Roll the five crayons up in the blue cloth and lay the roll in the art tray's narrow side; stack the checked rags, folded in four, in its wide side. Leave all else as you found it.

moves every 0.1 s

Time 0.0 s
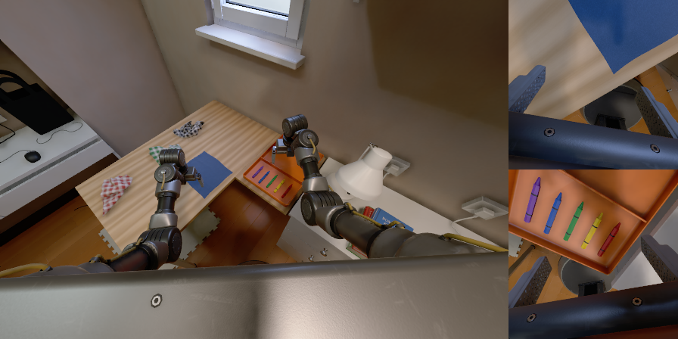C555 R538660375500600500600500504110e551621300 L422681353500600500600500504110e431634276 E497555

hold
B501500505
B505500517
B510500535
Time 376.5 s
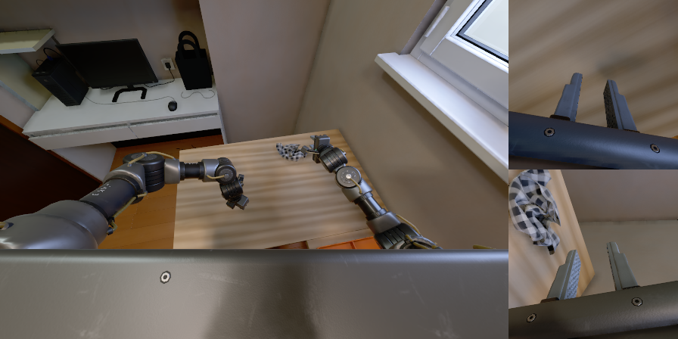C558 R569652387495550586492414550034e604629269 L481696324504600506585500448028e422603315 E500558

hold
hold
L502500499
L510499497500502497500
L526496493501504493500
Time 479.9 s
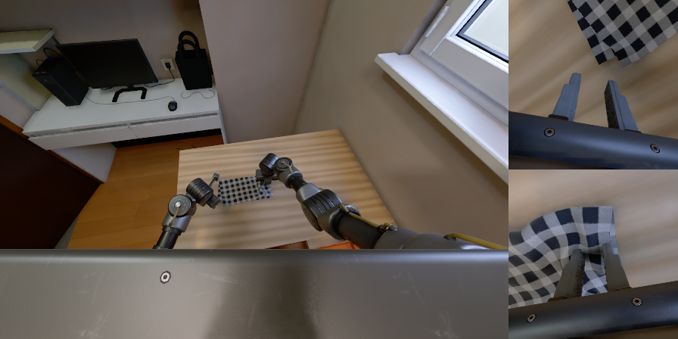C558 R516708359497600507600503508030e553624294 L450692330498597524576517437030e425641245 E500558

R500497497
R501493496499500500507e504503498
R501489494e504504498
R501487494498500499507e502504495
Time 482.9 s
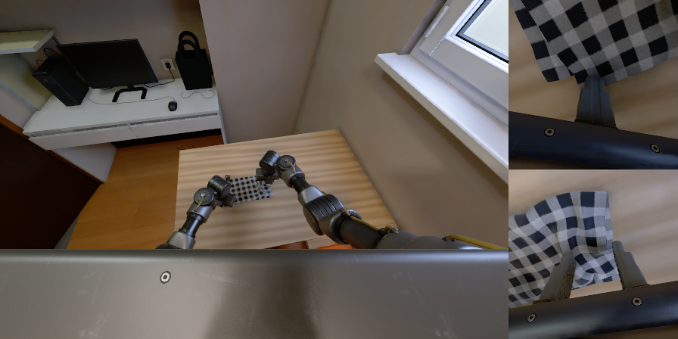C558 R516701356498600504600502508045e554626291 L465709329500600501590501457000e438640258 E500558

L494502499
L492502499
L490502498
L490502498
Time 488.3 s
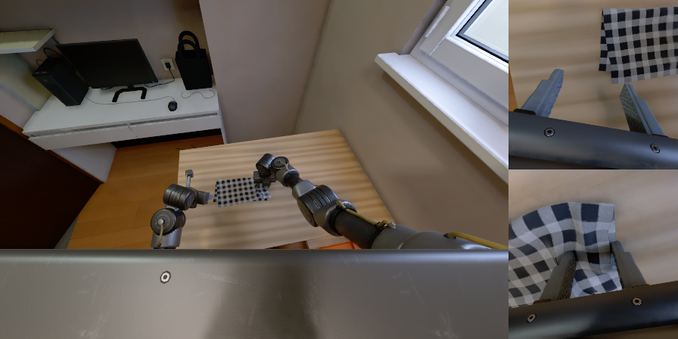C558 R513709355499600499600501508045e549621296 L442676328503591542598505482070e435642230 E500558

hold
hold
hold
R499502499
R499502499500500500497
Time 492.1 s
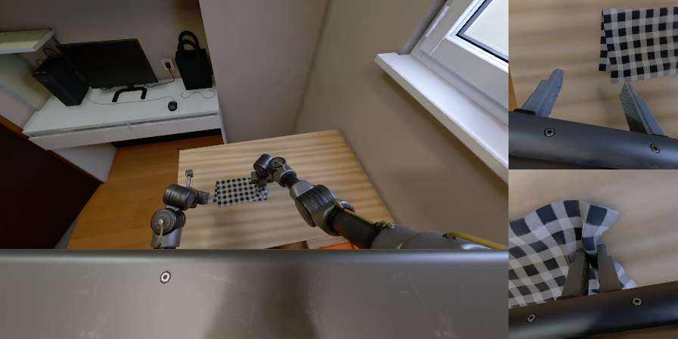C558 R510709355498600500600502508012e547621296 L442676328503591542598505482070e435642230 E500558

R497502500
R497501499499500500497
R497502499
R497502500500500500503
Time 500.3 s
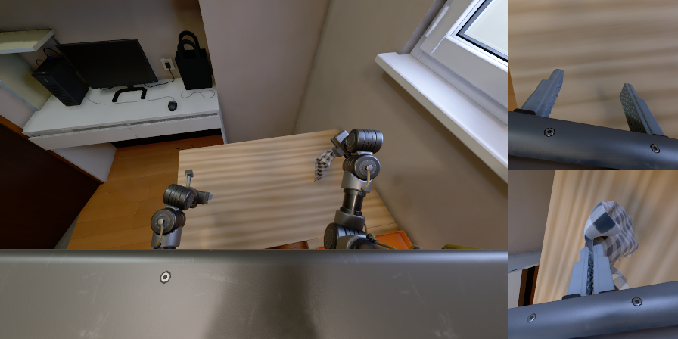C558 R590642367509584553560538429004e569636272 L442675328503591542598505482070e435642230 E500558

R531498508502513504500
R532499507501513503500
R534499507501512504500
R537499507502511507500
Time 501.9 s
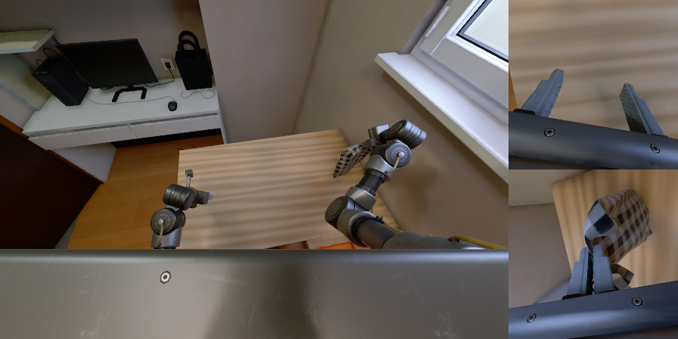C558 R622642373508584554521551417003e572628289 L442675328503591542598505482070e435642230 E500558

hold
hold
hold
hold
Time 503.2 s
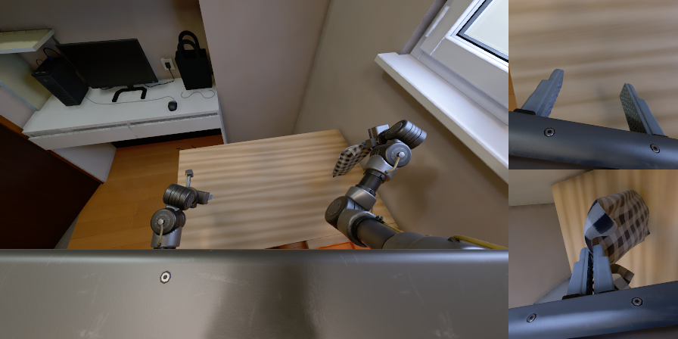C558 R622642373508584554522551417003e572628289 L442675328503591542598505482070e435642230 E500558

R501509496498500501500
R502518492496500502500
R503528487494500502500
R504532483494500502500
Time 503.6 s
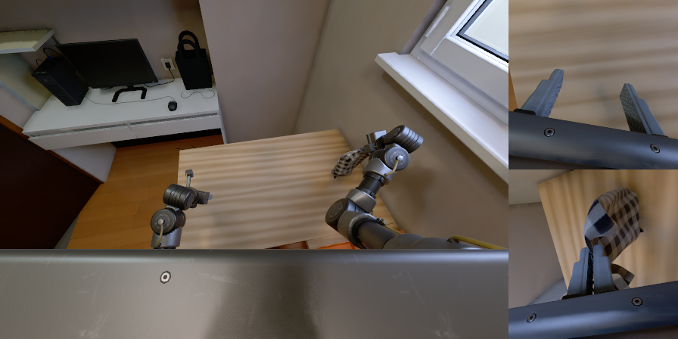C558 R623650369506587549521547414003e572629287 L442675328503591542598505482070e435642230 E500558

R504532481494500501500
R504528480495500501500
R505527478494500501500
R505526476495500501500
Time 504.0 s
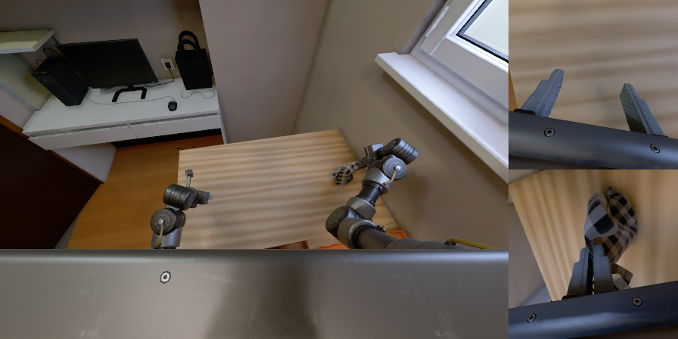C558 R625662361504591542520540411003e572631283 L442675328503591542598505482070e435642230 E500558

R505525474495501500500
R505523473495501500500
R505522471495500500500
R505520471495500501500
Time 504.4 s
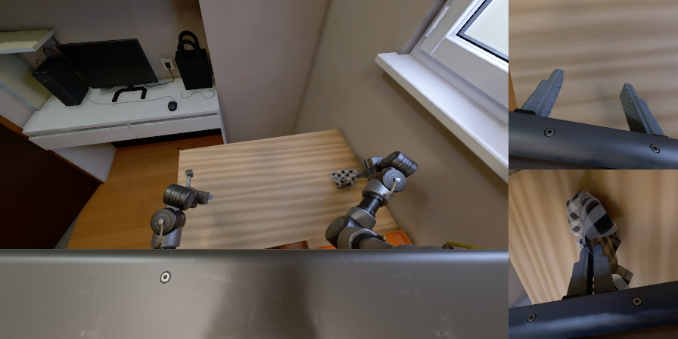C558 R627672350504593536519534408003e571635276 L442675328503591542598505482070e435642230 E500558

R506518467495500501500
R507517463495500500500
R508517458495500500500
R508517455495500500500
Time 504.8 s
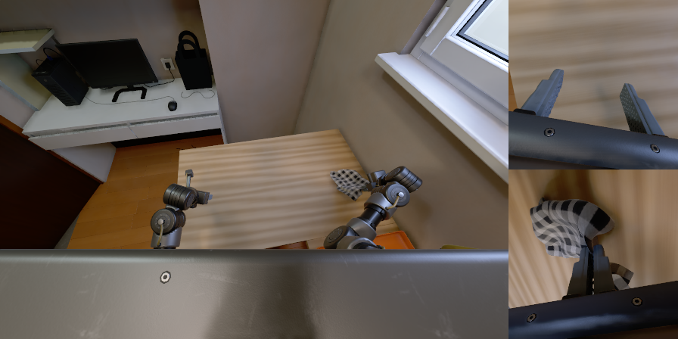C558 R630679334504595530519528406003e570637269 L442675328503591542598505482070e435642230 E500558

R508515455496500500500
R507513459496500500500
R505509470496500500500
R505506479
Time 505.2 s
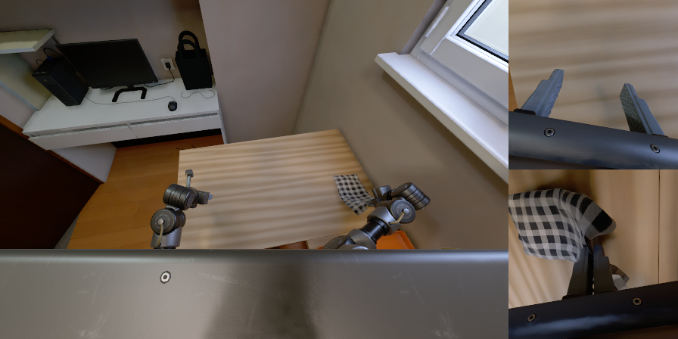C558 R632683320504597525519524405003e567639262 L442675328503591542598505482070e435642230 E500558

R503503489498500499500
hold
R500500500
hold
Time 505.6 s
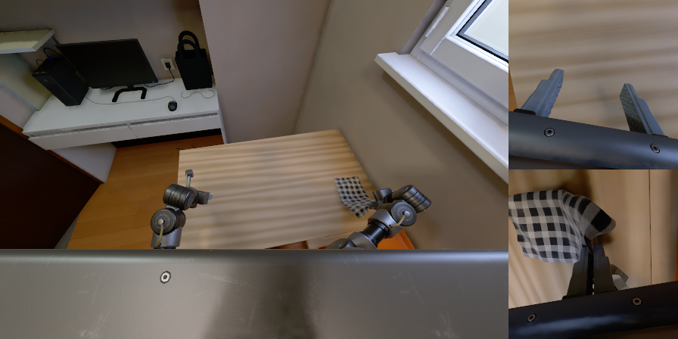C558 R633684318504597524520522405003e567640260 L442675328503591542598505482070e435642230 E500558

hold
hold
R500499494
R501498487
R501497477500501499500
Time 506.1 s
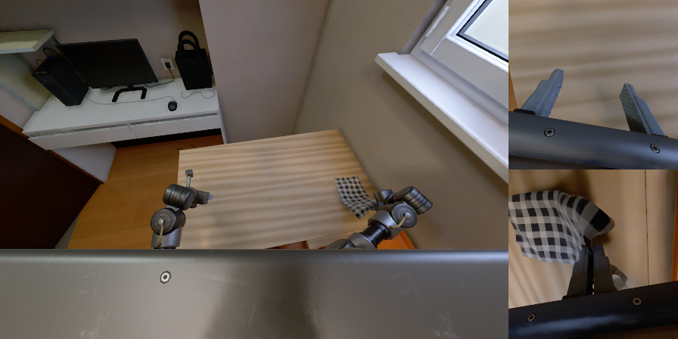C558 R633684315505597524520522405003e566640260 L442675328503591542598505482070e435642230 E500558

R502496469e486500495
R503495461499500498500e483500496
R504495457499500498500e484499498
R504496457
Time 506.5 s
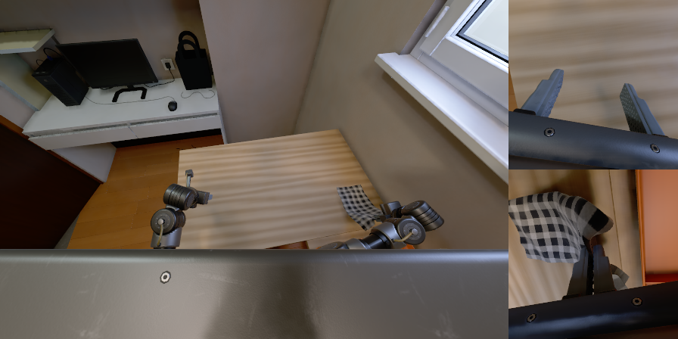C558 R634682301507597523520522404003e559640259 L442676328503591542598505482070e435642230 E500558

R504497459499501499500
R505499459498500498500
R507500458497500498500
R507500456496501498500
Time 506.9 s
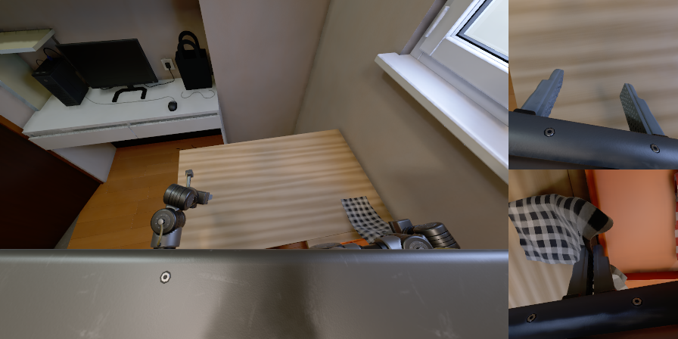C558 R636681284509597522520520404003e555640259 L442676328503591542598505482070e434642230 E500558

R508500454496501498500
R508501453496500498500
R507501455496500498500
R506501459496501498500
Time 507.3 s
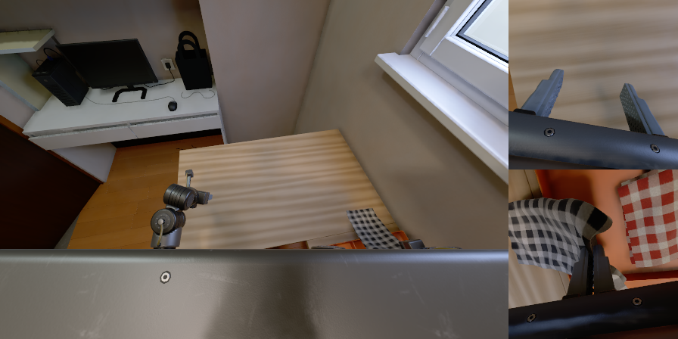C558 R639682266512598517520514403003e556640258 L442676328503591542598505482070e434642230 E500558

R506500464496501498500
R505500474
R504500482497500499500
R502500491
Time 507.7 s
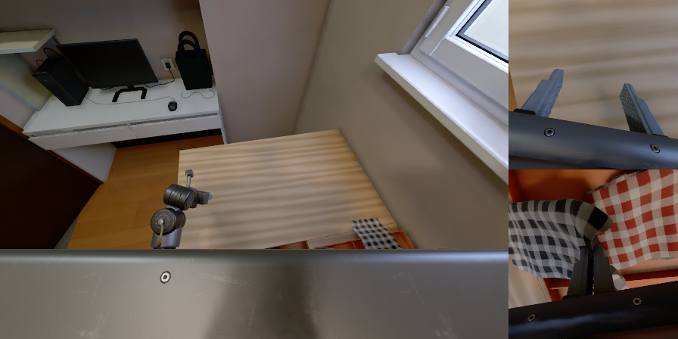C558 R641682255514598514519511402003e557640256 L442676328503591542598505482070e434642230 E500558

hold
hold
hold
hold
hold
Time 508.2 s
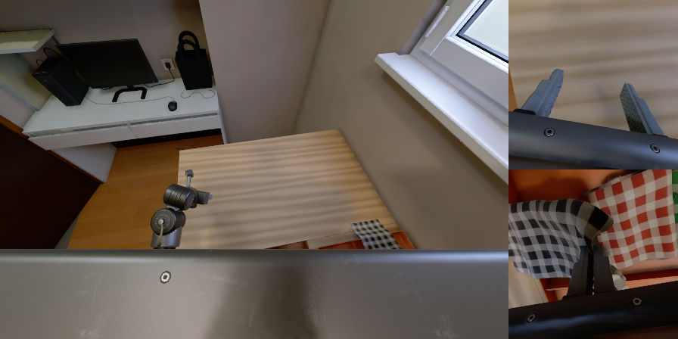C558 R641682253514598512519509402003e557641255 L442676328503591542598505482070e434642230 E500558

hold
R501500494499500499500
R502500486498500499500
R504501477498500499500
R505501471497501500500
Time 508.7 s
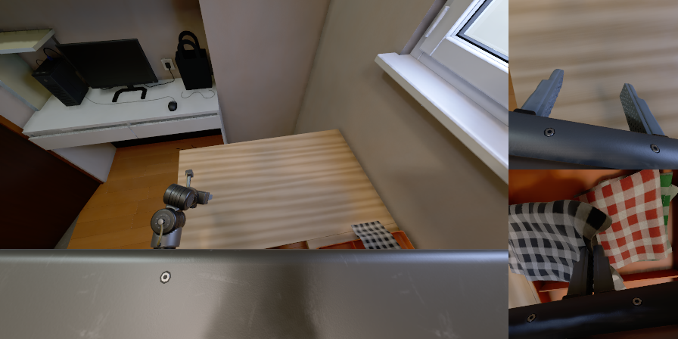C558 R642682248515598510520507402003e558641254 L442676328503591542598505482070e434642230 E500558

R506501469497501500500
R506500469496500499500
R505500472497500499500
R504500474497500499500
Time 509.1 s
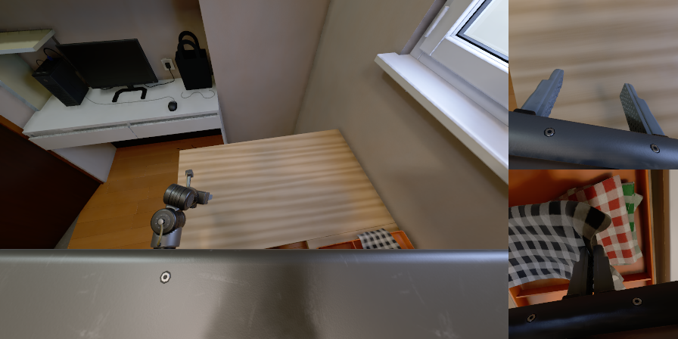C558 R644682236516599506519503402003e561641252 L442676328503591542598505482070e434642230 E500558

R504500477497501500500
R504499477497501500500
R504499478497500499500
R503499481497500499500
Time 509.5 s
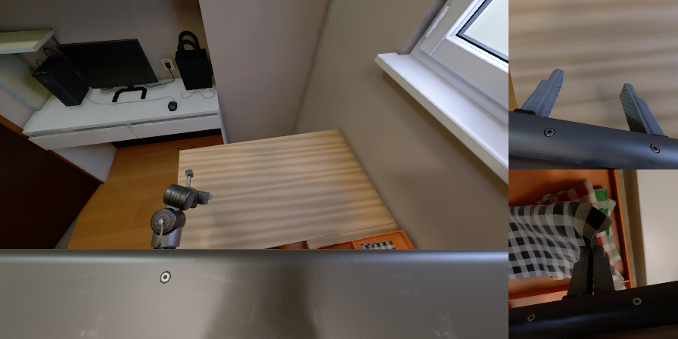C558 R646682227516599502518499402003e564642249 L442676328503591542598505482070e434642230 E500558

R502500486
R501500491498500500500
R501500495
hold
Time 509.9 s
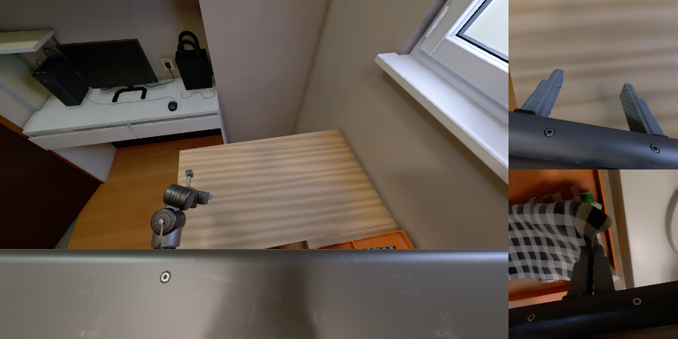C558 R646682223517599499519496402003e564642246 L442676328503591542598505482070e434642230 E500558

hold
hold
hold
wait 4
R500498497499500500500
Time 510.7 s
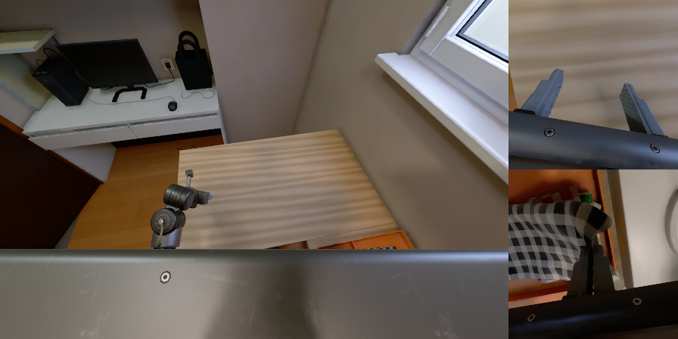C558 R646682222517599499519496402003e564642246 L442676328503591542598505482070e434642230 E500558

R501495494497500500500
R502493489495501499500
R503492486495501499500
R504492484495501499500e503501487
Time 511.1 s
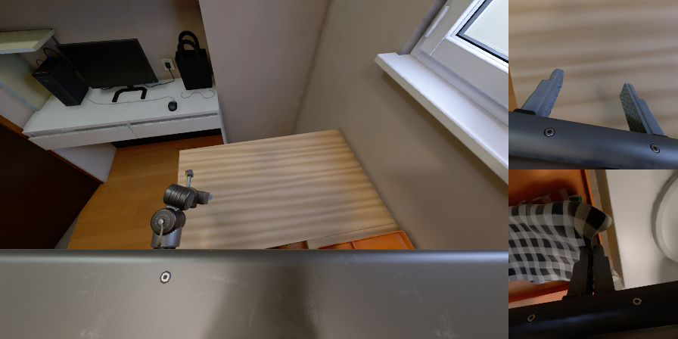C558 R647680219517598494518491402003e564642240 L442676328503591542598505482070e434642230 E500558

R504493485496500500500e505500490
R503495486
R503497486
R503499486
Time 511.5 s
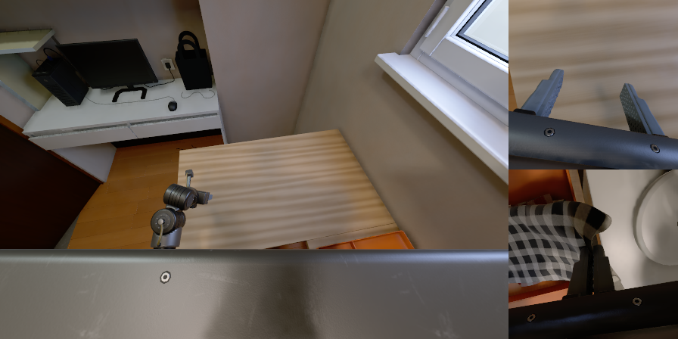C558 R648678213517598490518487402003e566642238 L442676328503591542598505482070e434642230 E500558

R503499486
R503499487500500501500
R503499488
R502500491
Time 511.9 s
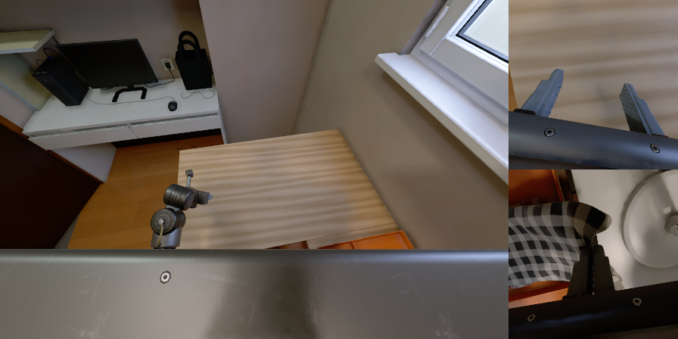C558 R650677207517598491518488402003e570642238 L442676328503591542598505482070e434642230 E500558

R501500494501500500500
hold
R500499499500500500500
hold
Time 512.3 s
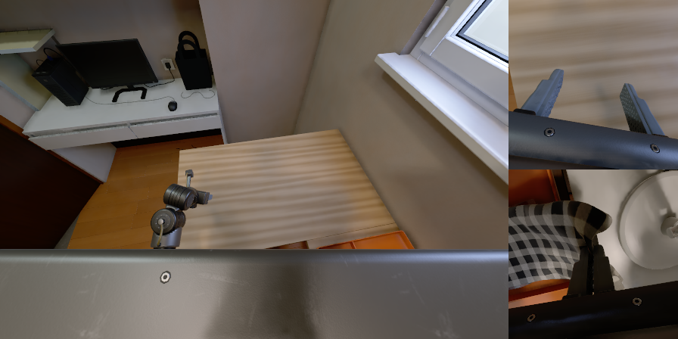C558 R650677206516598492518489402003e571642238 L442676328503591542598505482070e434642230 E500558

hold
hold
hold
hold
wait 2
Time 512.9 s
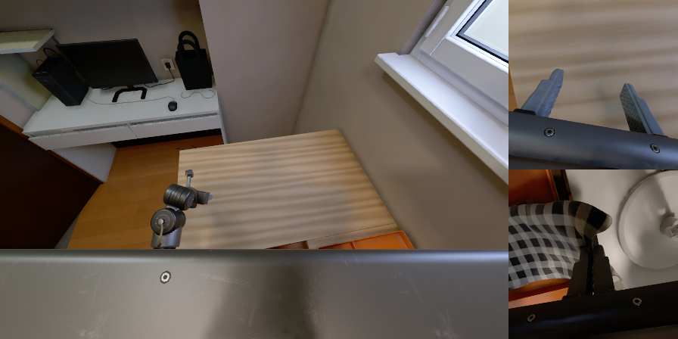C558 R650677206516598491518488402003e571642238 L442676328503591542598505482070e434642230 E500558

R499502506
R498503512499500499500
R496504518
R495504520498500499500
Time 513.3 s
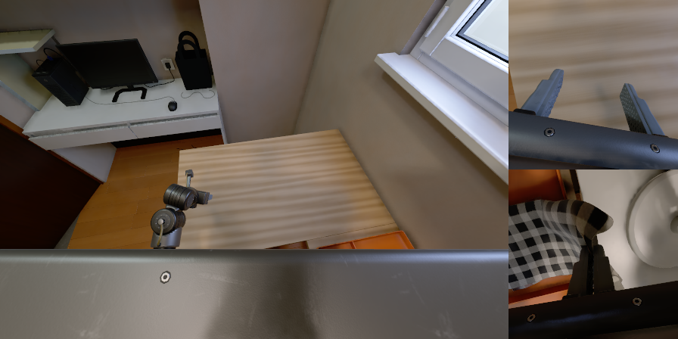C558 R649679211517598490518487402003e568642237 L442676328503591542598505482070e434642230 E500558

R496503519498500499500
R497502515498500499500
R498500513498500499500
R498500513498500499500
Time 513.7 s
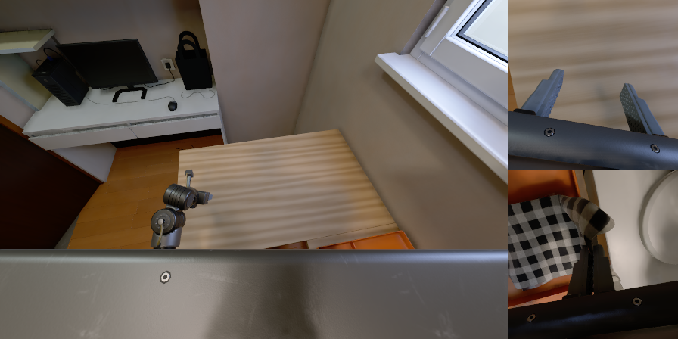C558 R648679217518597487517484403003e563642232 L442676328503591542598505482070e434642230 E500558

R498500513498500498500
R497500513498500498500
R497499511498500499500
R498497511498500499500
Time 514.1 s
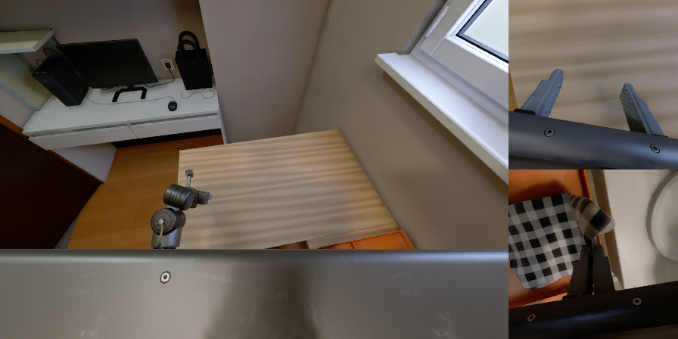C558 R647679222520596483517480404003e560641226 L442676328503591542598505482070e434642230 E500558

R499496511498500499500
R498495511498500498500
R498495511498500498500
R497496512
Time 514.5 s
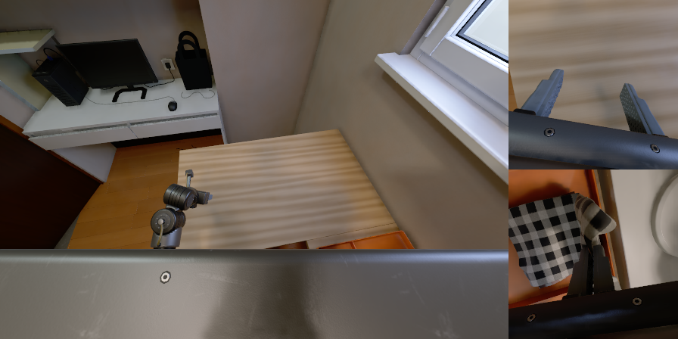C558 R646677227523595480516476404003e560640219 L442676328503591542598505482070e434642230 E500558

R498498512499500500500
R498501512
R498503512499501501500
R497503512
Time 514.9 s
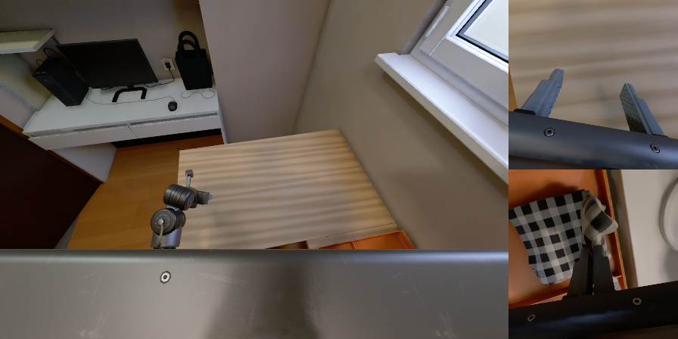C558 R645677232522595479515475404003e562639216 L442676328503591542598505482070e434642230 E500558

R497503512
R497504511
R497506512499500501500
R498507512499500503500
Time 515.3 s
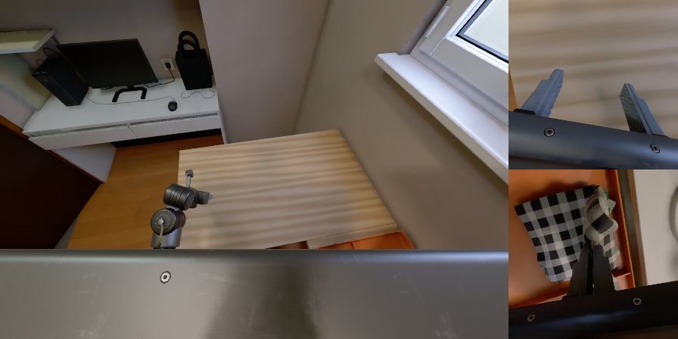C558 R644679236522595478515475404003e564639214 L442676328503591542598505482070e435642230 E500558

R499508512499500503500
R499509511499500503500
R498508508498500503500
R498506506499501503500
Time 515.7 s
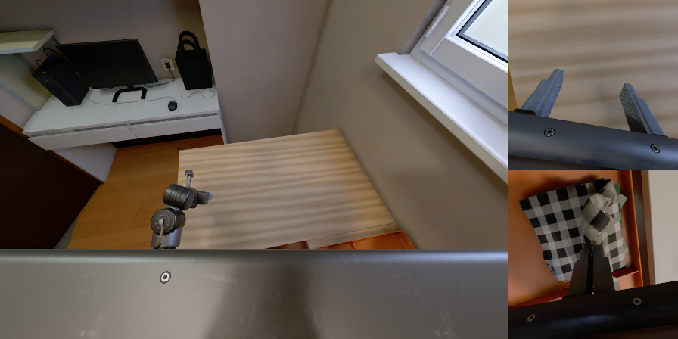C558 R643683240517596476517473405003e567639215 L442676328503591542598505482070e434642230 E500558

hold
hold
hold
hold
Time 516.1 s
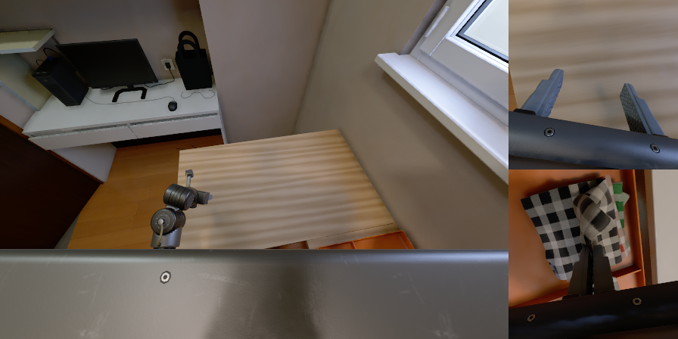C558 R643683241516596476516474405003e568639216 L442676328503591542598505482070e434642230 E500558

hold
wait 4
R499503501500500501500
R499505503500500503500
R499508506499500504500
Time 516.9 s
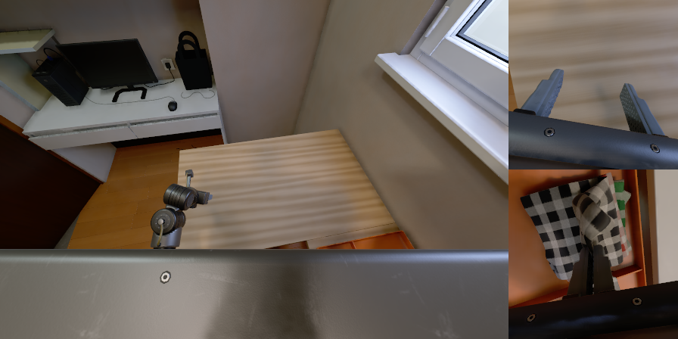C558 R643684241515596476516474405003e568640217 L442676328503591542598505482070e434642230 E500558

R499510507499501504500
R498512507500501504500
R499511506500500504500
R499510504500500503500
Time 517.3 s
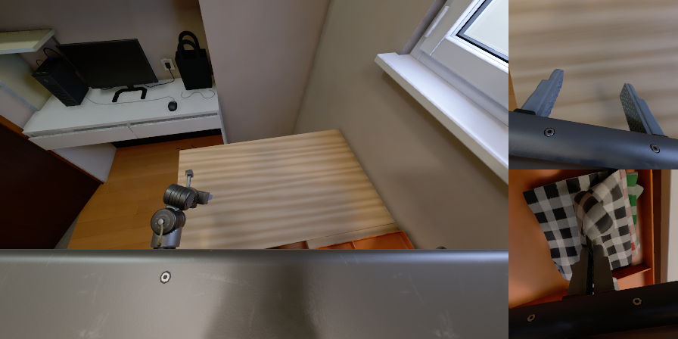C558 R643688244509597476517474405003e571640220 L442676328503591542598505482070e434642230 E500558

R499510503500500502500
R499509503501500502500
R500508503
R500507502501500501500
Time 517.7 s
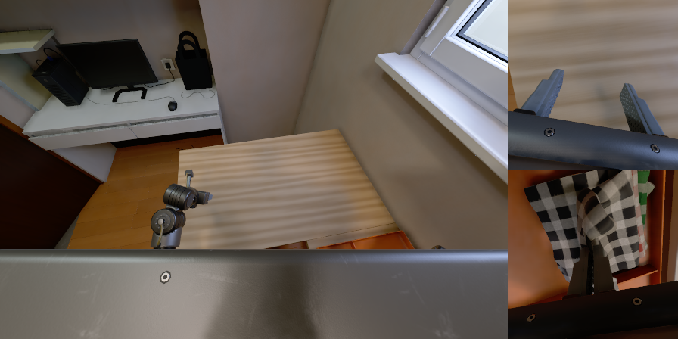C558 R642692246506597476518476405003e571640221 L442676328503591542598505482070e434642230 E500558

R500505501
hold
hold
hold
hold
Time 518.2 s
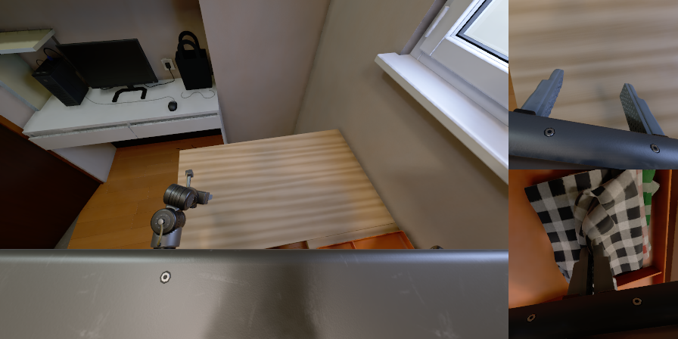C558 R643694246505597477518476405003e572640222 L442676328503591542598505482070e434642230 E500558

R501495497500500498500
R503490493500500496500
R505485489499500495500
R506482487499499494500
